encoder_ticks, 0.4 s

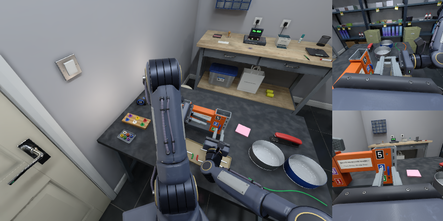R joints -40 93 37 78 2 -63 128, 384 430 143, 65 76 -2, 76 -65 0, 20. L joints 78 20 -4 107 60 93 21, 297 458 218, 79 -57 -20, -61 -78 -16, 17. Torso joints 514. Camera -5 82 731, 20 69 -70, 96 -28 0
1588,3112,2466,2930,2072,1326,3502,20,2930,2273,2004,3265,2731,3107,2282,17,514

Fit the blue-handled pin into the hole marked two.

1605,3051,2487,3050,2099,1260,3483,20,2930,2273,2004,3265,2731,3107,2282,17,514
